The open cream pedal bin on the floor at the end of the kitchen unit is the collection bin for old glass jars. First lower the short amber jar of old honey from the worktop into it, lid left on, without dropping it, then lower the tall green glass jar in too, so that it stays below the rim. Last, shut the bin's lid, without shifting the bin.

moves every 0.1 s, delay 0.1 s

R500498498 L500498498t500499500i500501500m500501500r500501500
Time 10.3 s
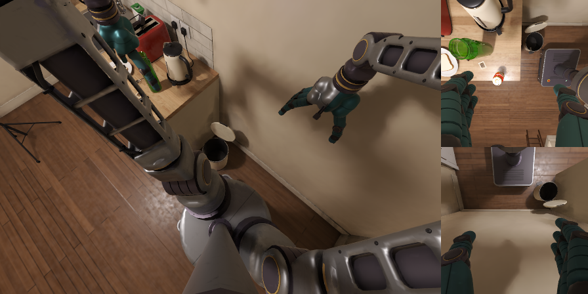C569 R598666347500600500426500567202t500381732i537616735m500616735r463616735e589525249 L407656404500600500574500433202t500620732i537383734m500383734r463383734e442522308

R504498492 L499499498500503500500t500494500i500506500m500506500r500506500
R510498483 L498501497500508499500t500488500i500512500m500512500r500512500
R516499473 L497503497500513499500t500489500i500512500m500512500r500512500
R519499467 L495504496500516499500t500490500i500511500m500511500r500511500
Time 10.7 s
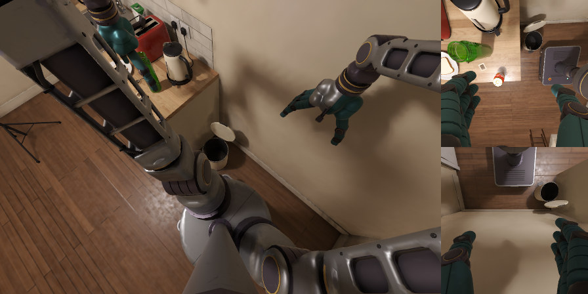C569 R601666343500600500426501567202t500381732i537616735m500616735r463616735e589525247 L407657404501600499569499428190t500611732i537393735m500393735r463393735e442522309

R520498465 L495505496500518499500t500493500i500511500m500511500r500511500
R520498467 L494506496500519499500t500494500i500511500m500511500r500511500
R517498472 L493507497500519499500t500494500i500511500m500511500r500511500
R513499477 L493507497500519498500t500493500i500511500m500511500r500511500
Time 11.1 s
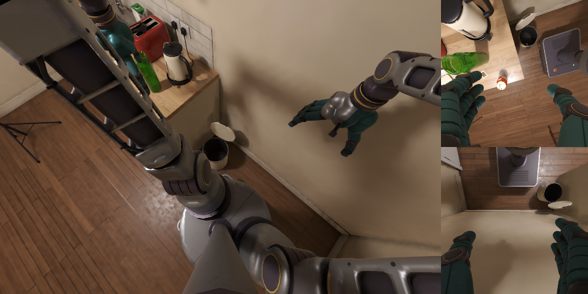C569 R608666331500600501426500567202t500381732i537616735m500616735r463616735e591523236 L404660403502600499547498412168t500602733i537406735m500406735r463406735e442523312

R509499485 L494507497500520498500t500492500i500511500m500511500r500511500
R504499492 L493506497500520499500t500491499i500511500m500511500r500511500
L494506498500519499500t500491499i500511500m500511500r500511500
L493507497500519499500t500491499i500512500m500512500r500512500
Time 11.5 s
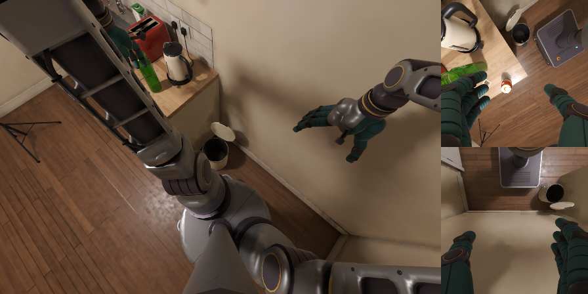C569 R611666326500600501426500567202t500381732i537616735m500616735r463616735e592522231 L402663403505600497520496402145t500593732i537420735m500420735r463420735e442524316

L493508497500519499500t500490500i500512500m500512500r500512500
L493507497500519499500t500490500i500512500m500512500r500512500
L493507497500519499500t500489500i500510500m500510500r500510500
L493508498500520499500t500489500i500505500m500505500r500505500
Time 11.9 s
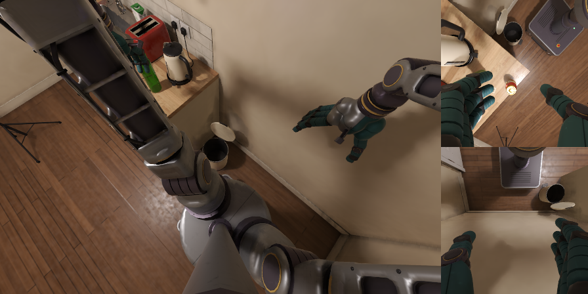C569 R611666326500600500426500567202t500381732i537616735m500616735r463616735e592522232 L399667402506600495492496400120t500582732i537434735m500434735r463434735e441525320

L493508499500520499500t500489500i500504500m500504500r500504500
L493508499500519499500t500489500
L492509498500519499500t500497500i500501500m500501500r500501500
L492509498500519500500t500495500i500504500m500504500r500504500
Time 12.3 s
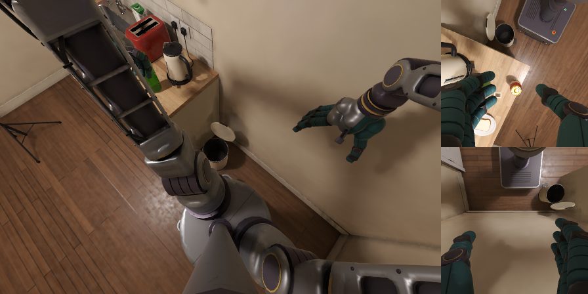C569 R611666326500600500426500567202t500381732i537616735m500616735r463616735e592522232 L396671402507599493464496407103t500570732i537439735m500439735r463439735e441527325

L492509499500520500500t500498500i500501500m500501500r500501500
L492509499500520499500t500495500
L491510499500520499500t500499500
L492511499500519499500t500493499i500503499m500503499r500503499
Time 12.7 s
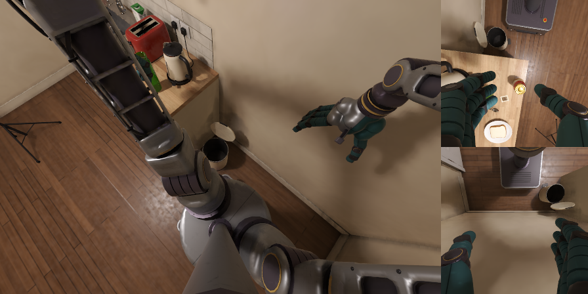C569 R611666326500600500426500567202t500381732i537616735m500616735r463616735e592522232 L393675402507599490439496421098t500567732i537440735m500440735r463440735e440530330

L491511500500519499500t500497500i500499500m500499500r500499500
L491511500500519499500
L490512501500520500500
L490513501500520500500
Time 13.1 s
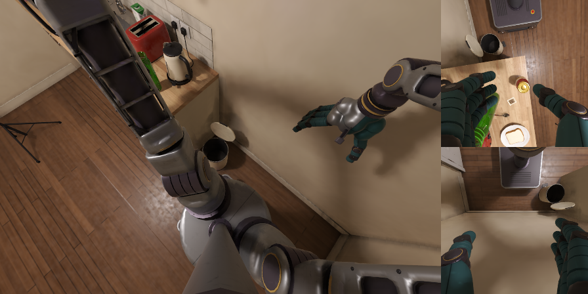C569 R611666326500600500426500567202t500381732i537616735m500616735r463616735e592522231 L390680403506599488419498441095t500563732i537440735m500440735r463440735e439533336

L490514501500520499500
L489514502500519499500
L487515502500519500500
L487516503500520500500
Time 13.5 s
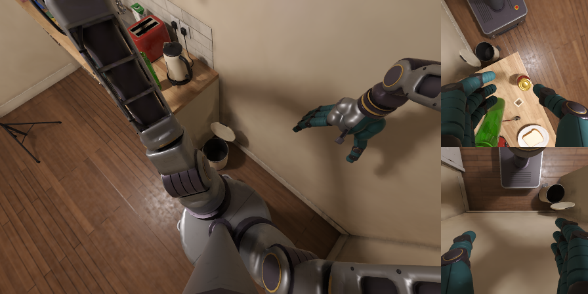C569 R611666326500600500426500567202t500381732i537616735m500616735r463616735e592522231 L385687404504599485406499466096t500564732i537439735m500439735r463439735e438537342

L486519504500520500500
L486520506500519500500
L485521507500518500500
L485521508500517500500
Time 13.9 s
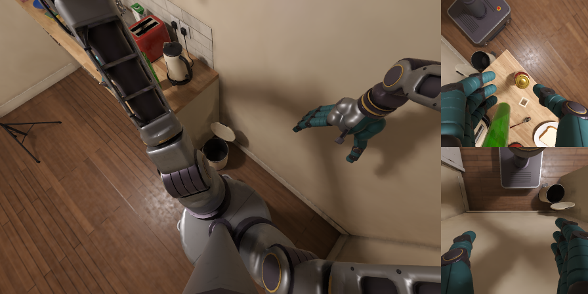C569 R611666326500600500426500567202t500381732i537616735m500616735r463616735e592522231 L379695406501598483400500494096t500564732i537439735m500439735r463439735e435543348

L485519507501514501500
L487517506501511501500
L492510504501507501500
L497503501
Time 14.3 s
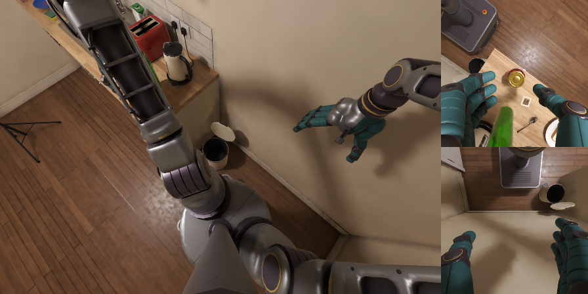C569 R612666326500600500426500567202t500381732i537616735m500616735r463616735e592522231 L374703409499598482401501513096t500564732i537439735m500439735r463439735e432550354

hold
hold
L500498498
hold
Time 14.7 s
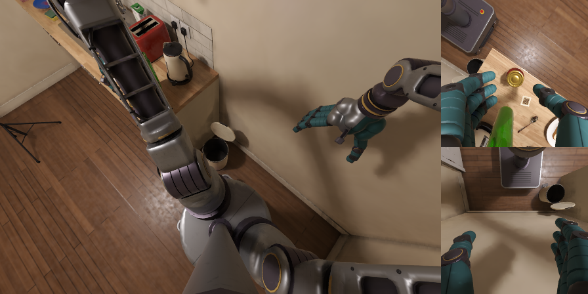C569 R612666326500600500426500567202t500381732i537616735m500616735r463616735e592522231 L373704410498598483401500514096t500564732i537439735m500439735r463439735e432550355

hold
R500497497 L500497498
L500497497
hold
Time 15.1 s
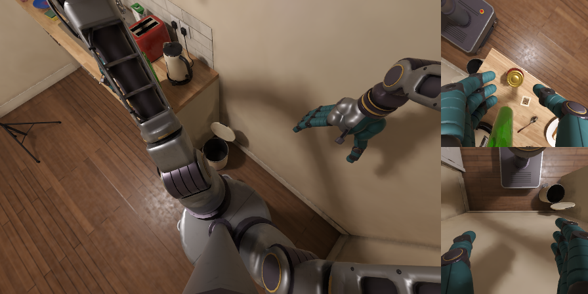C569 R612666326500600500426500567202t500381732i537616735m500616735r463616735e592522231 L373704409498598483401500514096t500564732i537439735m500439735r463439735e432550355

hold
hold
L500509499t500497500i500503500m500503500r500503500
L499519499t500495500i500505500m500505500r500505500
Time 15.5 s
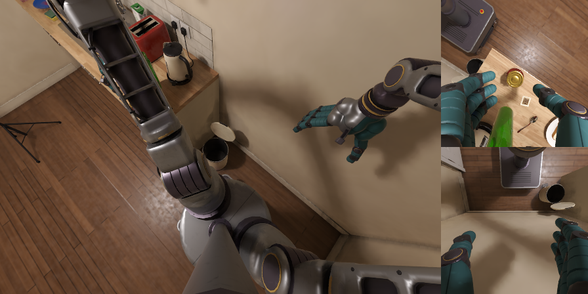C569 R612666326500600500426500567202t500381732i537616735m500616735r463616735e592522231 L373704409498598483401500514096t500564732i537439735m500439735r463439735e432550355

L499527499i500505500m500505500r500505500
L498526500t500498500i500501500m500501500r500501500
L499525499t500492499i500504499m500504499r500504499
L500524499t500498500i500501500m500501500r500501500
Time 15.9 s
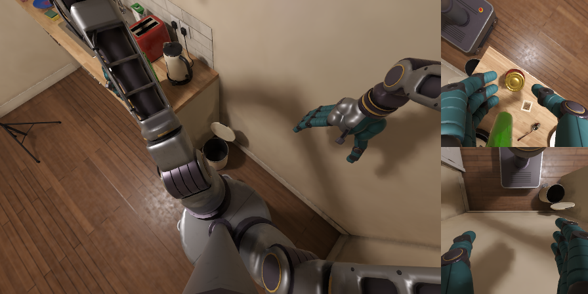C569 R612666326500600500426500567202t500381732i537616735m500616735r463616735e592522231 L373715409498598482401500514088t500560732i537443735m500443735r463443735e430555359

L501524499t500494500i500504500m500504500r500504500
L501523499t500501500i500500501m500500501r500500501
L500520499
L500515498i500499500m500499500r500499500
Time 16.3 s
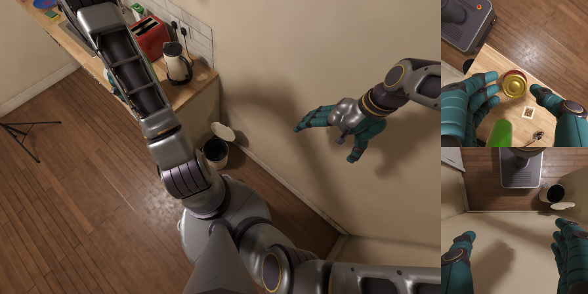C569 R612666325500600500426500567202t500381732i537616735m500616735r463616735e592522231 L373725410498598482401500514081t500555732i537446735m500446735r463446735e428561364

L500507498
L500501498
hold
hold
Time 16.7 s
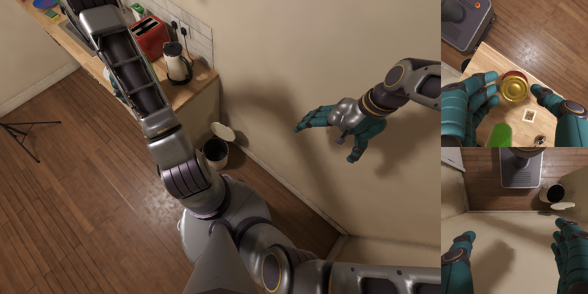C569 R612666325500600500426500567202t500381732i537616735m500616735r463616735e592522231 L373729410498598483401500514083t500557732i537445735m500445735r463445735e427564365

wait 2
Lt500498500i500503500m500503500r500503500
Lt500492500i500509500m500509500r500509500
Lt500488500i500512500m500512500r500512500
Lt500488500i500512500m500512500r500512500
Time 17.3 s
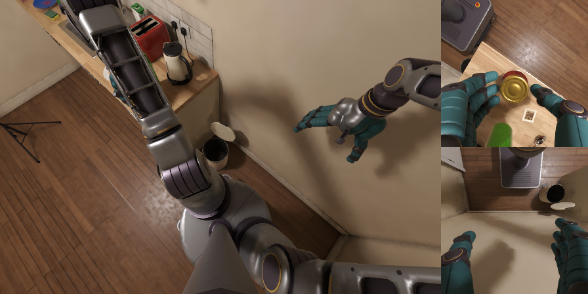C569 R612666326500600500426500567202t500381732i537616735m500616735r463616735e592522231 L373729410498598483401500514079t500555732i537448735m500448735r463448735e427563365

Lt500488500i500513500m500513500r500513500
Lt500488500i500511500m500501500r500511500
Lt500494498i500502499m500504498r500502499
Lt500486495i500505497m500509497r500502498
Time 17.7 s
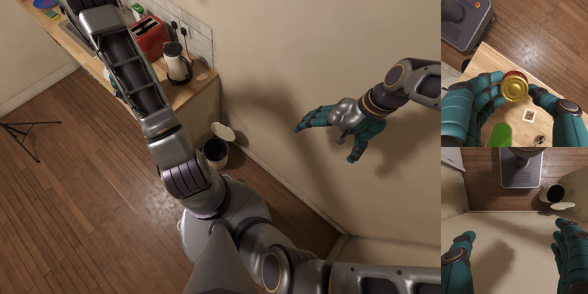C569 R612666326500600500426500567202t500381732i537616735m500616735r463616735e592522231 L373729410498598483401500514060t500545732i537461735m500457736r463463735e427563365

Lt500479493i500509496m500514496r500504497
Lt500480494
Lt500479494i500512497m500516497r500506499
Li500513497
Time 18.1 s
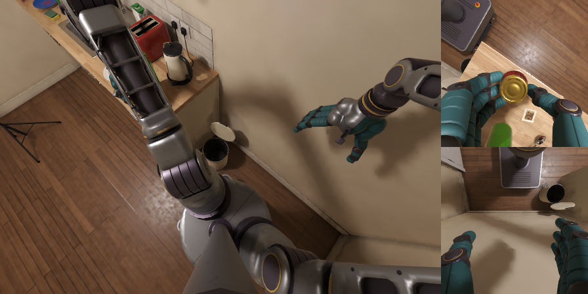C569 R612666325500600500426500567202t500381732i537616735m500616735r463616735e592522231 L373729410498598483401500514058t500543731i537459734m500457735r463468732e427564365

hold
hold
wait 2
L501497498
L501496498
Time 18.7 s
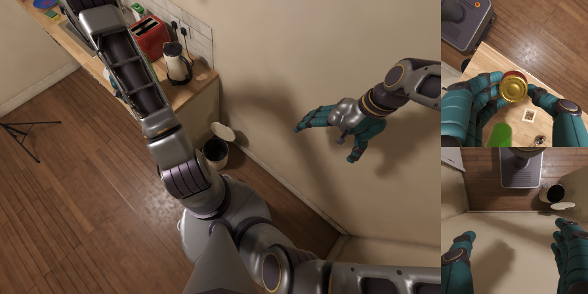C569 R612666325500600500426500567202t500381732i537616735m500616735r463616735e592522231 L373729410498598483401500514058t500543731i537460734m500456735r463471732e427563365

hold
hold
L502483494
L506471489500501500500
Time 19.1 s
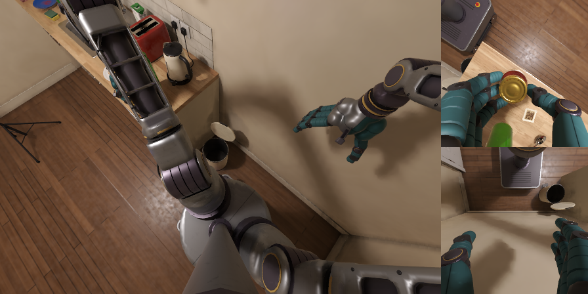C569 R612666325500600500426500567202t500381732i537616735m500616735r463616735e592522231 L373729409498599483401500514058t500542731i537459735m500456735r463471732e427563365

L519465482500506500500
L534469478500512500500
L547480478499517500500
L552489479499519500500
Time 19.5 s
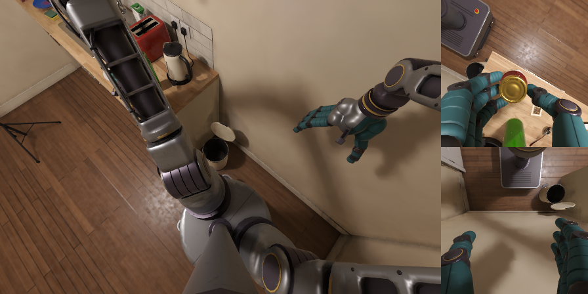C569 R612666325500600500426500567202t500381732i537616735m500616735r463616735e592522231 L382718403495599485403499525058t500542731i537459735m500456735r463471732e432552356

L555496480498520499500
L554497480498520499500
L553499481498520499500
L552503481498520499500
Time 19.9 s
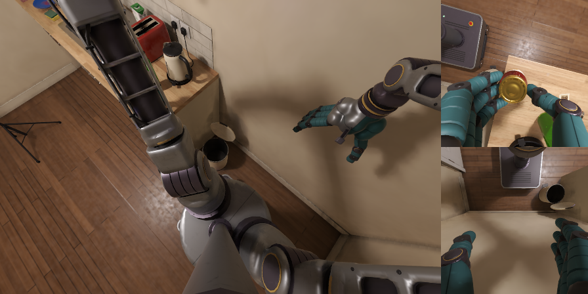C569 R611666326500600500426500567202t500381732i537616735m500616735r463616735e592522231 L403717396490599487414498551058t500542731i537459735m500456735r463471732e439541348

L551509483498520499500
L549515485498520499500t500481495m500518496
L547521488498520499500
L546526490499520499500
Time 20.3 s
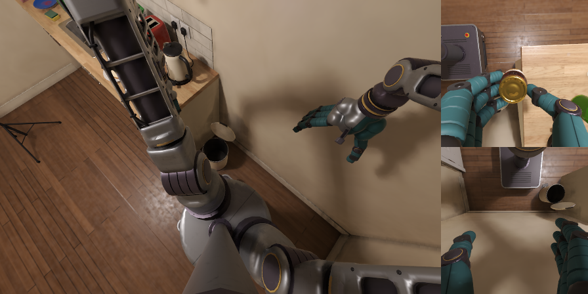C569 R611666326500600500426500567202t500381732i537616735m500616735r463616735e592522231 L423722390486598489432498573058t500542731i537459735m500456735r463471732e445538347

L545532492499520499500e524517531
L543537493499520499500e531522537
L541541495500519499500
L538543497500519499500
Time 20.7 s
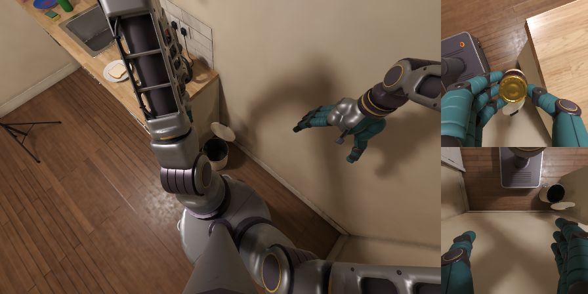C569 R611666326500600500426500567202t500381732i537616735m500616735r463616735e592522231 L440737388484598492456500590058t500542731i537459735m500456735r463471732e455544358

L536543498500518499500
L534543499500517500500
L532541499501516500500
L531538499501516500500
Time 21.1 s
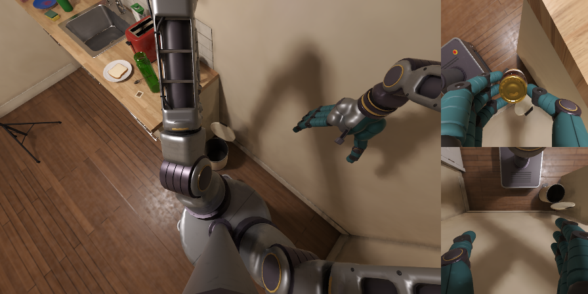C569 R611666326500600500426500567202t500381732i537616735m500616735r463616735e592522231 L454757388483598496479501598058t500542731i537459735m500456735r463471732e475558374

L529536499501515500500
L529537499501515501500e578551511
L530539499501516501500e572553507
L532542500501517501500e570556502
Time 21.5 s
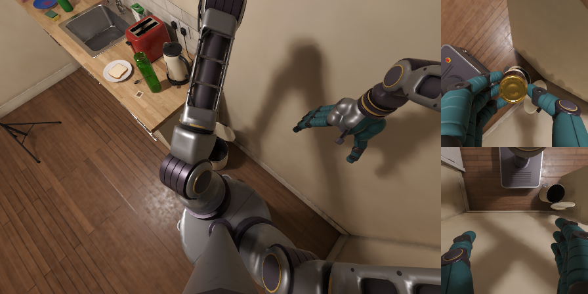C569 R611666325500600500426500567202t500381732i537616735m500616735r463616735e591522230 L466773388483599500501501600058t500542731i537459735m500456735r463471732e503576383

L532543500501517501500e568558496
L531541500501516501500e563556491
L527534499501514501500e554550487
L522526499501512500500e541537488
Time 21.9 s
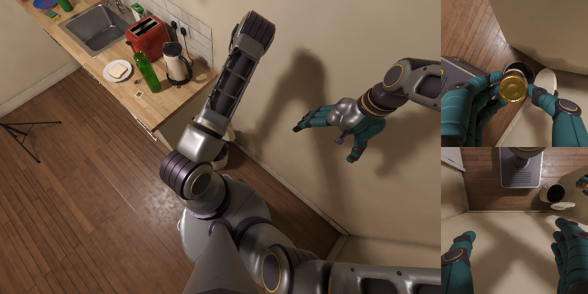C569 R611666325500600500426500567202t500381732i537616735m500616735r463616735e591522230 L478791389483599503523501597058t500542731i537459735m500456735r463471732e527598383

L516518500502509500500e528529490
L508508499e517516493
Le508507496
L500496499
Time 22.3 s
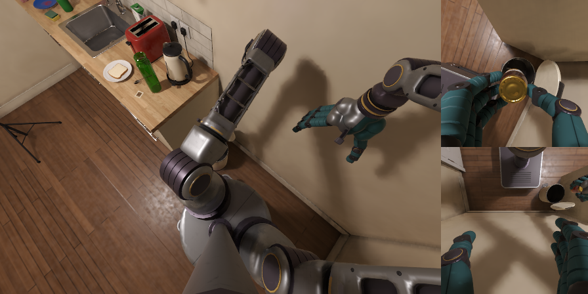C569 R611666325500600500426500567202t500381732i537616735m500616735r463616735e591522230 L483799389483598506533500594058t500542731i537459735m500456735r463471732e540610380

hold
hold
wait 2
L499497500
hold
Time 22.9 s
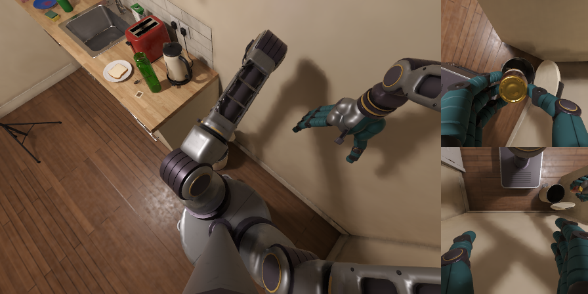C569 R611666326500600500426500567202t500381732i537616735m500616735r463616735e591522231 L483799389484598506533500594058t500542731i537459735m500456735r463471732e540610380

hold
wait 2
R500499498
R500502498e500505503 L500500498e500503500
R500508498e500511503 L500506499e500509500
